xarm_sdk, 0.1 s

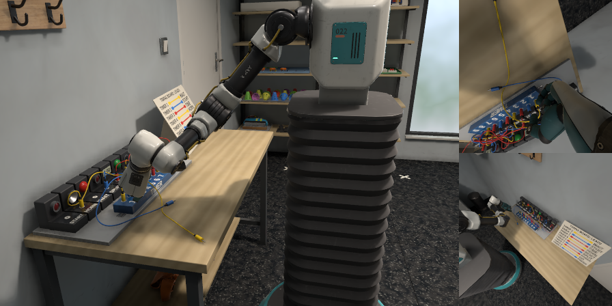R 218 -588 849, -85 -41 -34, 46 -24 -86, 11, tips 17 29 106, 17 66 107, 7 43 74, -9 41 66, -21 39 60. Base. Camera 1144 -62 1307, -91 -24 -34, -24 97 -3
arm.set_servo_cartesian([218.4, -587.5, 848.6, -111.6, 23.0, 107.2])
arm.set_gripper_position(99)
arm.move_thumb(17.0, 28.5, 106.0)
arm.move_index(17.4, 66.2, 107.3)
arm.move_middle(6.7, 43.3, 74.0)
arm.move_ring(-9.5, 40.5, 66.2)
arm.move_little(-21.0, 39.0, 59.9)
base.move(0.0, 0.0, 0.0)

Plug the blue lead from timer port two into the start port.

arm.set_servo_cartesian([215.5, -584.6, 847.6, -111.4, 14.1, 108.3])
arm.set_gripper_position(103)
arm.move_thumb(16.9, 28.2, 105.8)
arm.move_index(17.1, 66.0, 107.2)
arm.move_middle(6.6, 43.6, 73.4)
arm.move_ring(-9.5, 40.6, 66.3)
arm.move_little(-20.8, 38.9, 59.8)
